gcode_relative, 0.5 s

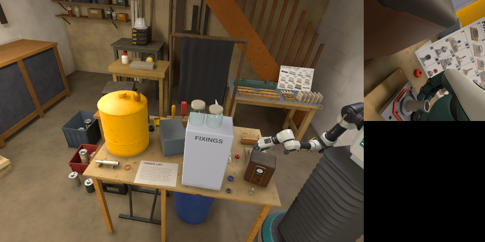R 359 -371 92, -6 -38 -92, 99 -16 0, 14, tips 13 32 124, 24 59 124, 7 62 125, -10 43 55, -22 42 51. Base. Camera 1132 532 1038, -18 -80 -57, -98 19 5

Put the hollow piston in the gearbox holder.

G91 G1 X0.2 Y0.4 Z4.3 A-1.3 B-0.5 C-0.1 S0.0
M100 (thumb) 1.5 0.1 -0.2
